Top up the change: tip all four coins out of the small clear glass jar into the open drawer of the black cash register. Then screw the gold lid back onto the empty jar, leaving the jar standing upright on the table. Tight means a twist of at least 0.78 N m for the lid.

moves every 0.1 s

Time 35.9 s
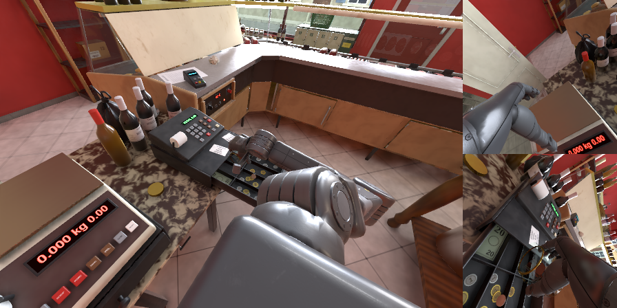C545 R512628373518594531427492568074t514503626i521593627m504589626r488590622l472592608e590597305 L387541301500600500586500449096t515512623i521394624m504394625r487393622l472396602e403515212

R468487488485502520500
R468486487485501520500
R467485486485500520500
R467485485486499519500
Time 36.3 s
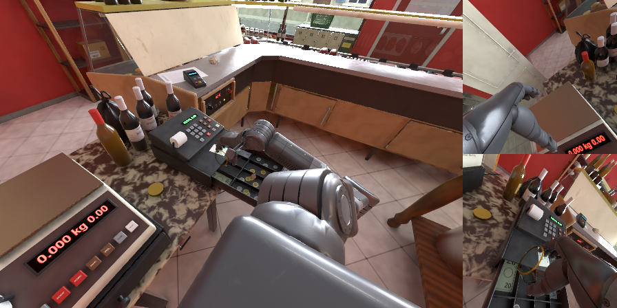C545 R497623367489599508431486571074t514503626i521593627m504590626r488590622l472592608e585601309 L387541301500600500586500449096t515512623i521394624m504394625r487393622l472396602e403515212

R466486484486499520500
R466487483486499520500i499494501m501486498r500495501
R465488481485498520500
R466489481485498519500r500493500e488513500
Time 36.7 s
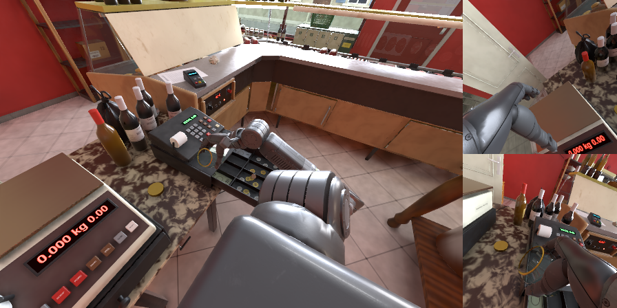C545 R481617358461591486434482573074t514503626i520594627m504590626r487590622l472592608e579607310 L387541301500600500586500449096t515512623i521394624m504394625r487393622l472396602e403515212

R467491481486498519500t499523500r500494500
R467493480485498519500
R468496479485499519500
R471502478485500518500
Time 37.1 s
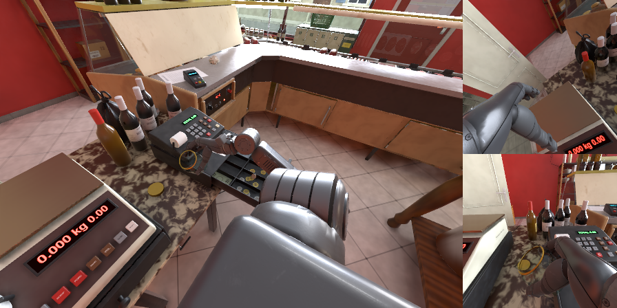C545 R467615349438572467437481576074t514502626i520594627m504589626r487590622l472592608e573614308 L387541301500600500586500449096t515512623i521394624m504394625r487393622l472396602e404515212

R473508477484501517500
R477515478484503516500
R483523479485505514500
R491531480486507511500
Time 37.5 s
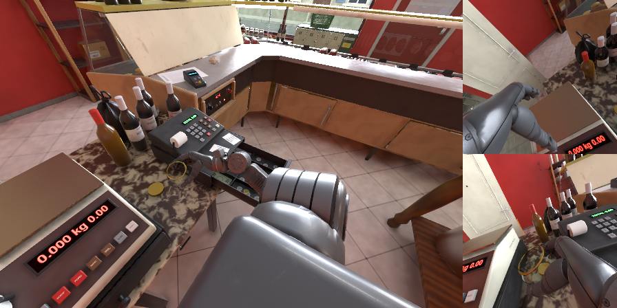C545 R457622340423547457445486583074t514502626i520594627m504589626r487590622l472592608e566623294 L387541301500600500586500449096t515512623i521394624m504394625r487393622l472396602e404515212

R498537482488509509500
R505542485490511506500
R509545488492512504500e507497465
R511544491494512503500e516491481
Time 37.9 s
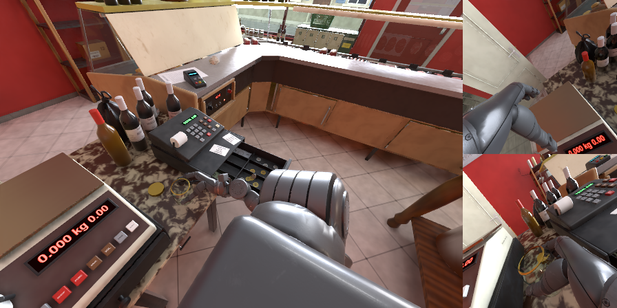C545 R459641335413534465461495592074t514502626i520594627m504589626r487590622l472592608e566626276 L387541302500600500586500449096t515512623i521394624m504394625r487393622l472396602e404515212

R512540493496511502500t500523500i500494501e514492489
R510534495497509501500e506496490
R507527497498506500500e498500489
R504519498499503500500e496502493
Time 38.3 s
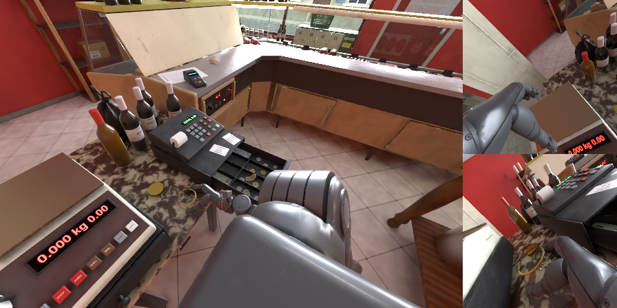C545 R463655333409531474472498596074t514502626i520594627m504589626r487589622l472592608e569624271 L387541302500600500586500449096t515512623i521394624m504394625r487393622l472396602e404515212

R501512498e497502497
R500506499e500500501
R500503499t499517501i500495501m500490499r500496500l500499501e502499503
R499502499t498506500i500498500m500497500r500499500l500500501e504498505
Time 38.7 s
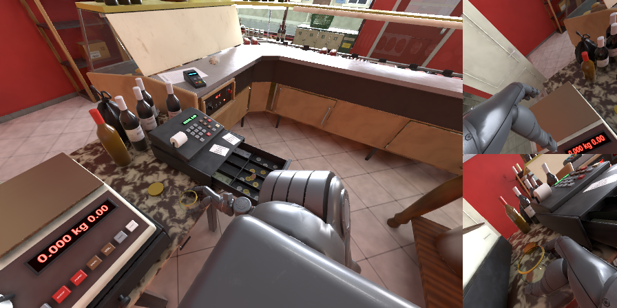C545 R463657334408530474472498596075t517502626i521595627m505589626r488589622l472592608e568624271 L387541302500600500586500449096t515512623i521394624m504394625r487393622l472396602e404515213

Rt498499500i499500500m500501500r500501500e505497506
R499501499t498499500i500501500m500501500r500502500l500501499
Rt498499500i500502500m500502500r500502500l500504499
Rt498499500i500501500m500502500r500503500l500505498
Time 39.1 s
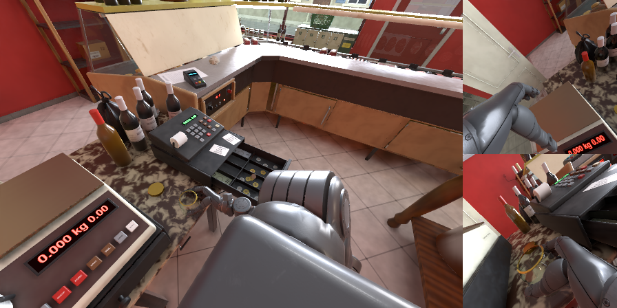C545 R463657333408531474472498596081t515499626i521598627m505592626r488591622l473593608e569624273 L387542302500600500586500449096t515512623i521394624m504394625r487393622l472396602e404515212

Rt499495499i500502499m500507500r500508500l500508497
Rt499491498i500505499m500514500r500514500l500510495
Rt500489497i500507498r500512499l500509495
Rt500493498i500509497m499507499
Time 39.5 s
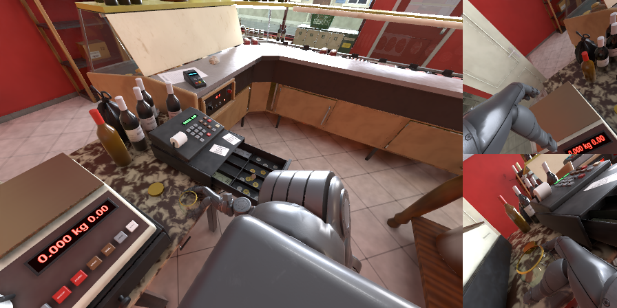C545 R463657333409531474472498596096t514489623i521603625m505605626r487605622l473601604e569624273 L387542302500600500586500449096t515512623i521394624m504394625r487393622l472396602e404515212

R500499499500501500500t501497499i500505498l499504498
hold
hold
hold
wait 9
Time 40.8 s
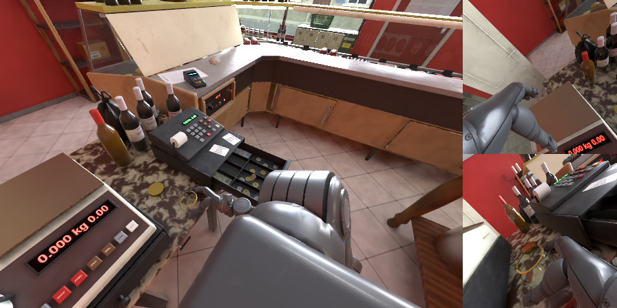C545 R463657333408531475473498596096t515488623i521602625m504606625r487607622l472605602e569624272 L387542302500600500586500449096t515512623i521394624m504394625r487393622l472396602e404515212

hold
hold
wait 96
R499496499500499500500 L500502496502501499500
R499492499500498500500 L500506492505501498500
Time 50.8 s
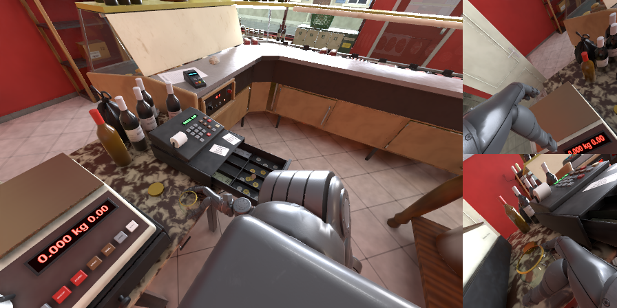C545 R463657333408531474472498596096t515488623i521604625m504606625r487607622l472605602e570623273 L387542301501600501586500448096t515512623i521394624m504394625r487393622l472396602e403515211

R499486498500496501500 L501513485508502496500
R498480497500494501500 L502518478512503493500
R498470496500491502500 L504524472516504490500
R498464496499488503500 L505528468519505488500
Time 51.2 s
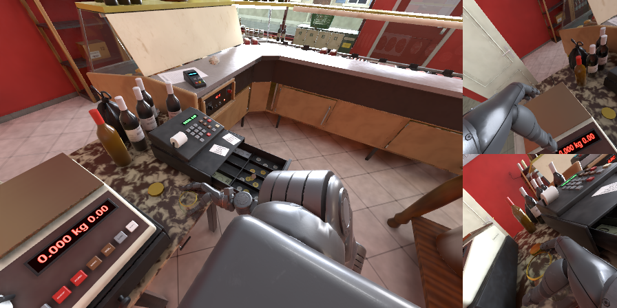C545 R463648332411529466464498593096t515488623i521604625m504606625r487607622l472605602e575620280 L389549294510598518584501445096t515512623i521394624m504394625r487393622l472396602e394524195

R497463498500485502500e515484538 L507531467520506487500
R495465500503483501500e511484542 L508531468520506486500
R494470502506483499500e504486543 L509530470519506484500
R493475505509483496500e499486543 L510530472518506483500
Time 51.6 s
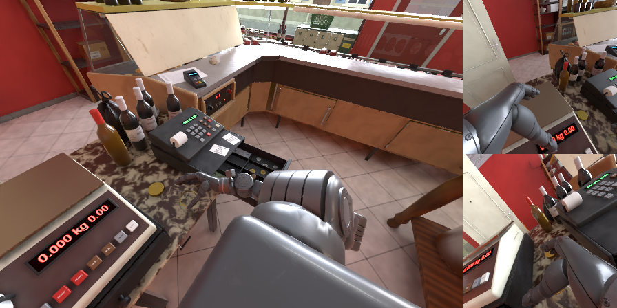C545 R461634331421530447443494582096t515488623i521604625m504606625r487607622l472605602e580613297 L394562281531584544579502439096t515512623i521394624m504394625r487393622l472396602e389543169

R491483509514483494500e495485546 L512530474517506483500
R490489511517483493500t500501501i500501500r500499500l500499501e490484546 L514528476517506483500
R487493511518483492500 L516527479515506481500
R484495511519484492500t500502501i500499500m500498500r500498500l500499501 L517524483514506480500
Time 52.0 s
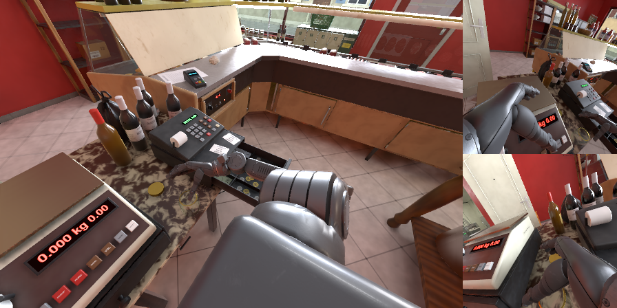C545 R458629335440550438423484562096t515488623i521605625m504606625r487606622l472604603e576606317 L401573272555561558573499432096t515512623i521394624m504394625r487393622l472396602e394559149

R482498512520484492500r500499500 L519523486513506479500
R479500512520485491500t500503501i500498501m500497500r500498500 L520522488511506479500
R476502512521486491500t500504501i500497501m500499500r500498500l500499501 L523520491510506479500
R475504512520486492500m500497500r500497500l500498501 L525518495508506478500
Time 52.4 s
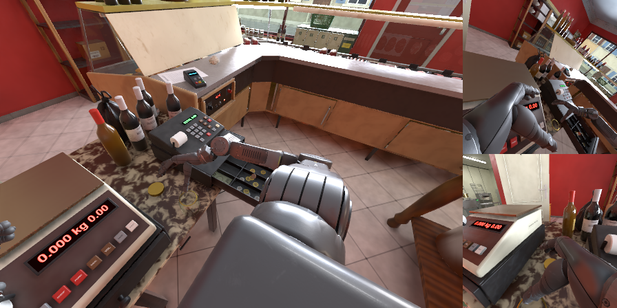C545 R450630340461574446409480537096t515491624i521602625m504603625r488603622l472602604e564599334 L411582267574530560566490425096t515512623i521394624m504394625r487393622l472396602e400570141

R473507512520487492500t500504501i500497501m500499500 L527517498507506477500
R472508512520488492500t500509502i500495501m500497501r500496500l500498501 L529515500506506477500
R469510511520488492500t500501500i500498500m500499500r500497500 L532513503504507477500
R468511511521488492500t500506501i500498500m500497500r500496500l500497501 L534512506503507477500
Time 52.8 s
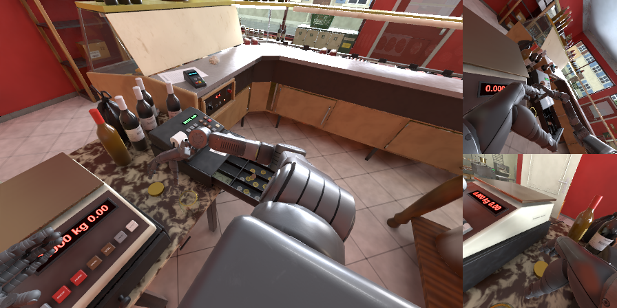C545 R439635346481592465402484513085t515498626i521597626m504601626r488599622l472600605e546600343 L424587266584498554552476418096t515512623i521394624m504394625r487393622l472396602e404586142

R467512511520488493500t500496499i500502499m500499500r500498500l500501499 L536511510502506476500
R467512511520489493500t500500499i500498499m500495500r500498500l500501500 L539511513500506475500
R471511509517491493500l500498501 L541510516498506476500e507527522
R476509507514492494500t500502499r500498500 L543509519497505477500
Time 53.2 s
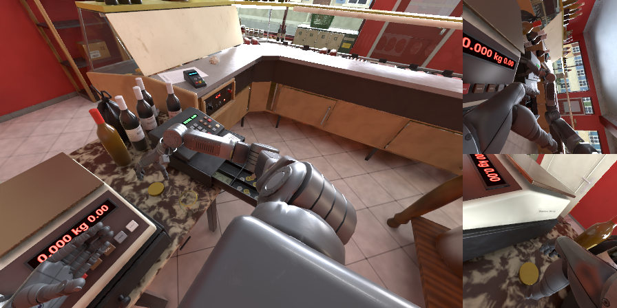C545 R426641351496599490400495494083t516498625i521595625m504596625r488597621l472599605e527601344 L440591272582467547533461414096t515512623i521394624m504394625r487393622l472396602e409599150

R484506505510495496500t500506501i500497501m500498500 L543508523496504479500
R491503502506497498500t499500500i500499500m500499500 L544508526494504480500
R497501501503499499500l501498501 L542508528492502483500
R499500500 L539508530491500487500
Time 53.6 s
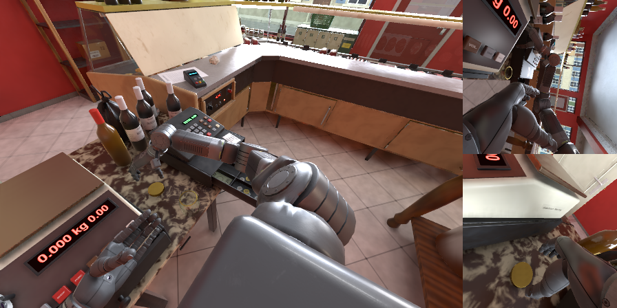C545 R421643353500600500401500488080t515500625i521594625m504595625r488595621l472596606e520601344 L458594283571447547515446417096t515512623i521394624m504394625r487393622l472396602e411609164

L534509531490498492500
Rl500501500 L530511533489496496500
L524513534489493502500e483480555
L519514534489491507500e484475557
